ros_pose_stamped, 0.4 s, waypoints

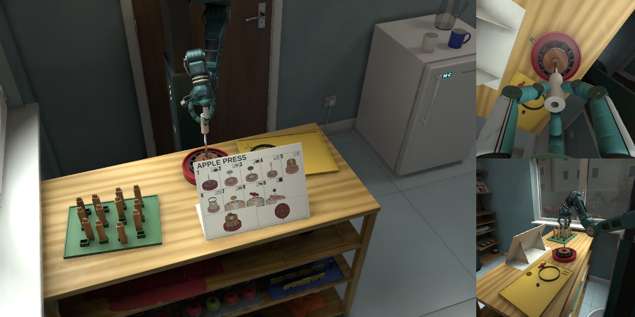R -129 -503 268, 0 -1 -100, 1 100 -1, 21, tips 0 -19 152, 16 9 151, -17 10 152. Base. Camera -449 -1948 1344, 23 72 -65, 95 -31 -1
pose: {position: {x: -0.1287, y: -0.5028, z: 0.2678}, orientation: {x: 0.007, y: 1.000, z: -0.004, w: 0.000}}
gripper: {position: 0.0215}
thumb: {thumb_x: 0.0000, thumb_y: -0.0187, thumb_z: 0.1515}
index: {index_x: 0.0161, index_y: 0.0093, index_z: 0.1513}
middle: {middle_x: -0.0171, middle_y: 0.0099, middle_z: 0.1516}
base: {forward: 0.0000, left: 0.0000, turn_left: 0.000}

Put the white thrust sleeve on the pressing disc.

pose: {position: {x: -0.1296, y: -0.5033, z: 0.1939}, orientation: {x: 0.007, y: 1.000, z: -0.012, w: 0.006}}
gripper: {position: 0.0070}
thumb: {thumb_x: 0.0000, thumb_y: -0.0052, thumb_z: 0.1453}
index: {index_x: -0.0029, index_y: 0.0023, index_z: 0.1413}
middle: {middle_x: 0.0028, middle_y: -0.0011, middle_z: 0.1398}
base: {forward: -0.0002, left: 0.0000, turn_left: 0.000}
